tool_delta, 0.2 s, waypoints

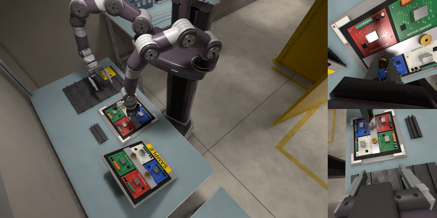R -380 870 782, 40 78 -49, -78 0 -63, 94. L -172 930 575, 1 100 0, -6 0 100, 25. Base. Camera 1835, 1 83 56, 100 -1 0

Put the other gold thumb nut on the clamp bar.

R500500500500500499500 L505499503500500501490 B500500500
